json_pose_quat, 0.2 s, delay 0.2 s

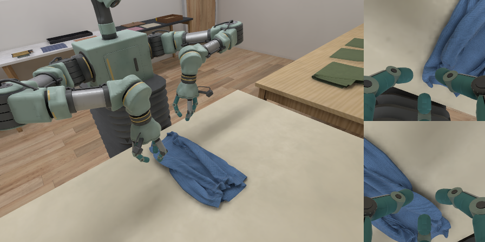R 468 -150 124, 4 5 -100, -97 -23 -5, 33, tips 0 -24 146, 21 12 147, -22 12 147. L 366 95 112, 0 -18 -98, 87 -49 9, 33, tips 0 24 147, 21 -12 147, -21 -12 147. Base. Camera 899 -369 601, -62 51 -59, 68 73 -8
{"right": {"position": [0.468, -0.150, 0.124], "rotation": [0.031, -0.783, 0.621, 0.002], "gripper": 0.033, "thumb": [0.000, -0.024, 0.146], "index": [0.021, 0.012, 0.147], "middle": [-0.022, 0.012, 0.147]}, "left": {"position": [0.366, 0.095, 0.112], "rotation": [0.078, 0.863, 0.498, -0.045], "gripper": 0.033, "thumb": [0.000, 0.024, 0.147], "index": [0.021, -0.012, 0.147], "middle": [-0.021, -0.012, 0.147]}, "base": [0.000, 0.000, 0.000]}

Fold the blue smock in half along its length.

{"right": {"position": [0.396, -0.128, 0.108], "rotation": [0.044, -0.831, 0.553, 0.027], "thumb": [0.000, -0.025, 0.146], "index": [0.022, 0.012, 0.147]}, "left": {"position": [0.357, 0.072, 0.089], "rotation": [0.064, 0.864, 0.498, -0.036], "gripper": 0.034, "index": [0.022, -0.013, 0.147]}}
